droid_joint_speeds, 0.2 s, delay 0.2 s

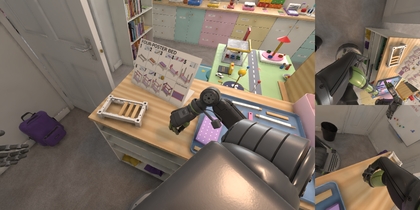R joints -24 37 28 130 78 -90 -52, 265 -304 82, 1 0 -100, 44 90 0, 0, tips 15 42 124, 23 50 125, 6 50 125, -10 40 61, -21 40 55. L joints -64 130 41 82 161 -63 70, 490 202 242, -22 -96 -17, -17 -14 98, 96, tips 15 12 123, 21 -106 124, 4 -106 125, -13 -107 122, -28 -104 102. Torso joints 453. Base. Head -37 49. Camera 83 -47 618, 52 -39 -76, -61 -80 0

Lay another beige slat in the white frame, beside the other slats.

[-0.67, -0.29, 0.66, -0.06, 0.34, -0.23, -0.90, 1.00, 0.000, 0.000, 0.000, 0.000, 0.000, 0.000, 0.000, 0.000, 0.000, -0.005, 0.003, 0.002, 0.000, 0.000, 0.000, 0.00, 0.00, 0.00, 0.00, 0.00, 0.00, 0.00, 0.00, 0.000, 0.000, 0.000, 0.000, 0.000, 0.000, 0.000, 0.000, 0.000, 0.000, 0.000, 0.000, 0.000, 0.000, 0.000, 0.000, 0.000, 0.000, 0.00, 0.00, 0.00]
